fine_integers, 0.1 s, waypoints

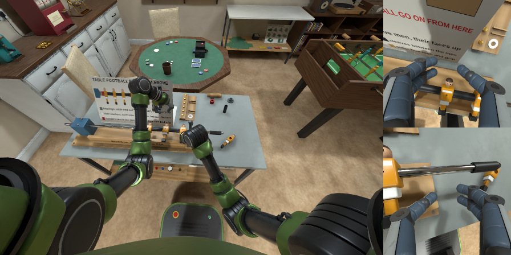R 495 -1 879, 47 -33 -82, -10 -94 32, 34, tips 0 -26 146, 12 25 147, -12 25 147. L 639 203 939, 25 6 -97, 11 -99 -4, 34, tips 0 26 145, 12 -25 146, -12 -25 146. Base. Camera 106 5 1543, 57 4 -82, 6 -100 0
49524,-80,87909,27105,-216,6986,3409,0,-2626,14580,1152,2478,14670,-1152,2508,14695,63915,20266,93862,-30622,-1687,-3919,3397,0,2627,14488,1152,-2507,14650,-1152,-2453,14628,0,0,0

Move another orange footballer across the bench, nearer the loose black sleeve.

49608,-3844,87245,28492,-2310,5689,3433,0,-2665,14574,1152,2496,14664,-1152,2511,14707,61728,20399,95042,-30617,-1688,-3975,3403,0,2634,14484,1152,-2424,14640,-1151,-2418,14621,0,-1,9
